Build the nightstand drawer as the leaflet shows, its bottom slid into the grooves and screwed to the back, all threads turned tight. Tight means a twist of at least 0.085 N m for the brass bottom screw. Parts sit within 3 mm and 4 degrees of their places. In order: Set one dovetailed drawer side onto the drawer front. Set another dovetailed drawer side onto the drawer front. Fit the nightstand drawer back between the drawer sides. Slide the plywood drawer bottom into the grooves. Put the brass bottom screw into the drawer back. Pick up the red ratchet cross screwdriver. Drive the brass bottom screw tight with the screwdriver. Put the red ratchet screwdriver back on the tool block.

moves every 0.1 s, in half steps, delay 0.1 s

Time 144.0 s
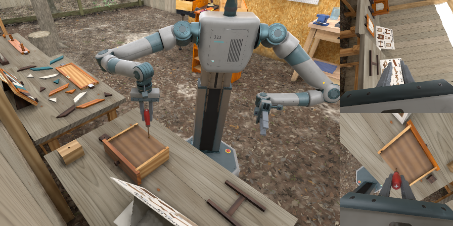C538 R472676459500600501401500513027e417624522 L611674435471500404501400500030e714659495

R502504502500550500500
hold
hold
hold
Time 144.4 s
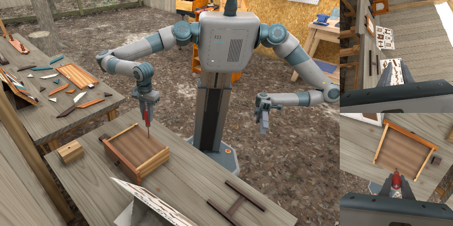C538 R472676459500600501414500550027e417624522 L611674435471500404501400500030e714659495

hold
R500504502500524500500
R500504502500546500500
R500504502500546500500
hold
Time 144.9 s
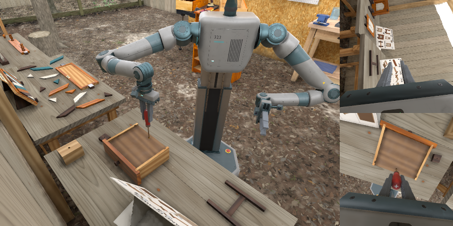C538 R472676459500600501419499559027e417625522 L611674435471500404501400500030e714659495

hold
hold
hold
R500502502500494500500
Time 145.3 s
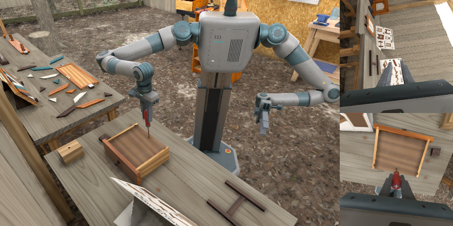C538 R472676459500600501427499568027e417625522 L611674435471500404501400500030e714659495

R500500502500486500500
R500488502500480500500
R498474502500478500500
R484454503500484500500
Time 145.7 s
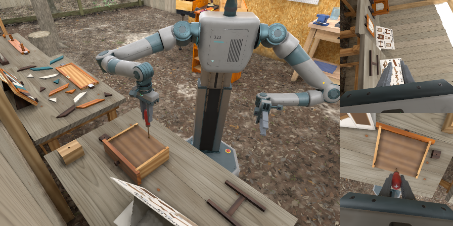C538 R472675459500600501421499561027e417624521 L611674435471500404501400500030e714659495

R464440504
R428438502500500500500
R396446502500506500500
R370456502500508500500
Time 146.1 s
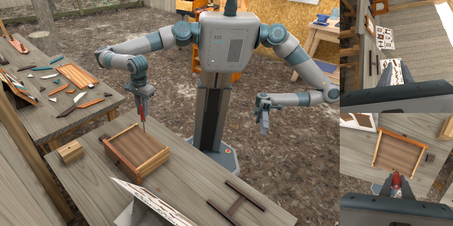C538 R462665459500600501419500559027e414617527 L611674435471500404501400500030e714659495

R356464503500510500500
R350466503500510500500
R350466503498510502500
R350468503498510502500
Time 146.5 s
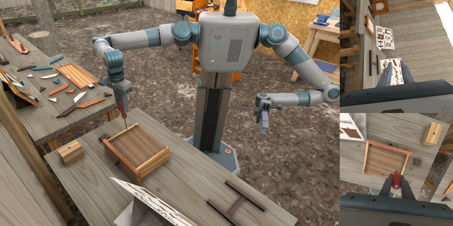C538 R437660459501600502423500563027e411605538 L611674435471500404500400500030e714659495

R352468501498510502500
R352468503500510502500
R352470501500510502500
R355482493
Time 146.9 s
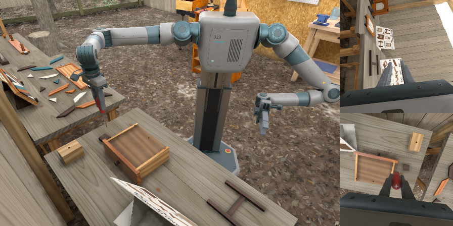C538 R415655459502600501426500567027e410600542 L611674435471500404500400500030e714659495

R361500482500506504500
R370524466500504504500
R375546453e515554409
R382562443
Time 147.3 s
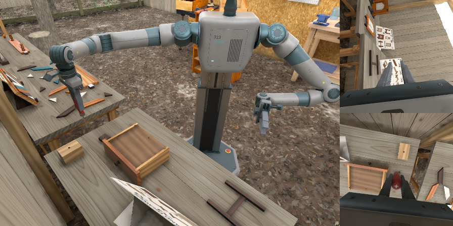C538 R391656455502600501428501570027e411605537 L611674435471500404500400500030e714659495

R390568440
R411570449
R434568462
R461556476
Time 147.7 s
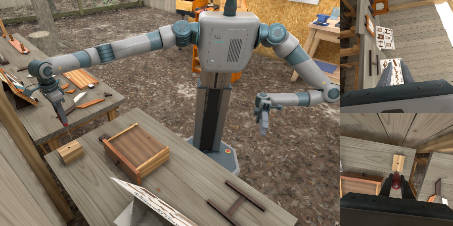C538 R371670445502600501429501570027e416614515 L611674435471500404500400500030e714659495

R483540487
R498522496
R502508500
hold
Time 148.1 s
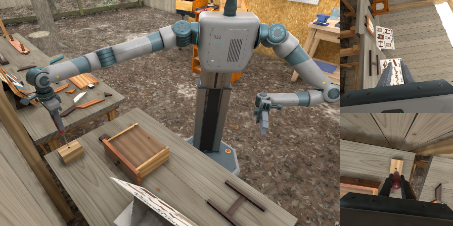C538 R368675444500600501428499570027e418615512 L611674435471500404500400500030e714659496

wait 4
R504496502
hold
hold
R504502502
R506508504498500500500
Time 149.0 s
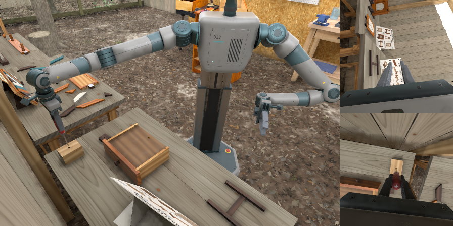C538 R369675444500600501428499570027e418615512 L611674435471500404500400500030e714659496

R506518504
R504524504
R504538502
R502554502
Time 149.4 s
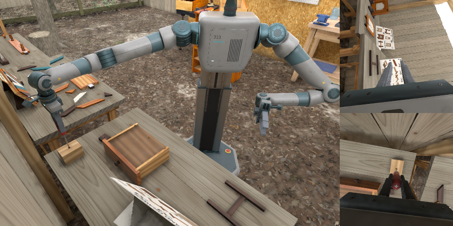C538 R369680444500600500428500570027e418617513 L611674435471500404500400500030e714659496

R502566502
R502566502
R504552502500500500500
R504534502
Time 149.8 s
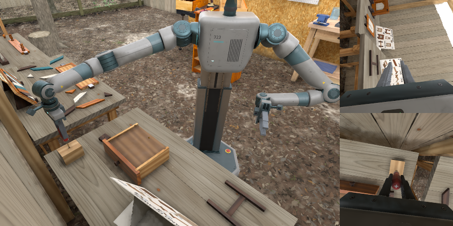C538 R369691444501600501428500570027e419621512 L611674435471500404500400500030e714659496

hold
R502504502
hold
hold
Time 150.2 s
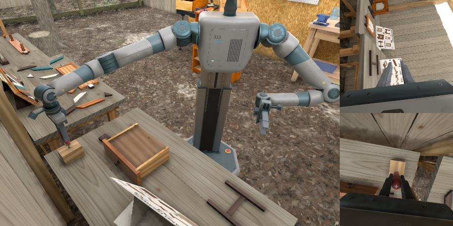C538 R369694444501600501428500570027e420622512 L611674435471500404501400500030e714659496

hold
R504496502500500500528
hold
hold
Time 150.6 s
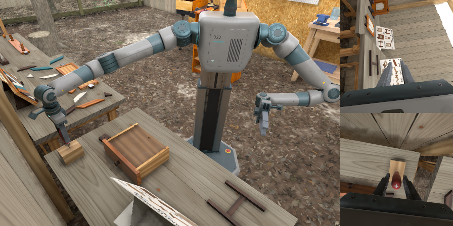C538 R369694444501600501428500570055e420622511 L611674435471500404500400500030e714659496

hold
hold
R502494504
R502488504
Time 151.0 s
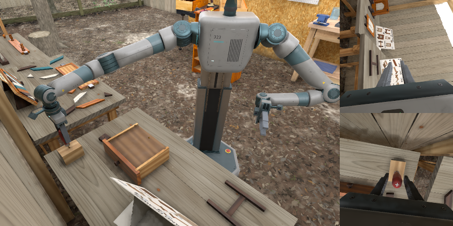C538 R369694444501600501428500570055e420622511 L611674435471500404500400500030e714659496

R502466504
R502440502
R502414502
R502400502
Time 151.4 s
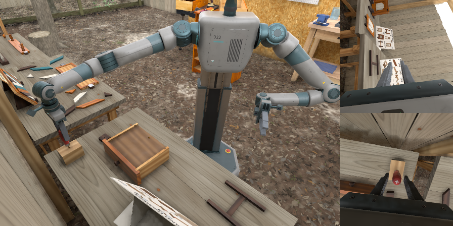C538 R369686444501600501428500570055e419619513 L611674435471500404501400500030e714659496

R504394502
R502394504
R502408504
R504428504
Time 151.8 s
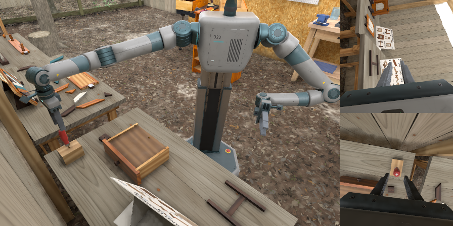C538 R369671444500600500428500570055e417614513 L611674435471500404501400500030e714659496

R504456502
hold
hold
hold
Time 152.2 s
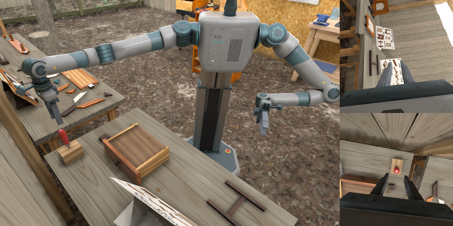C538 R369664444501600501428500570055e417611512 L611674435471500404500400500030e714659496

hold
hold
hold
hold
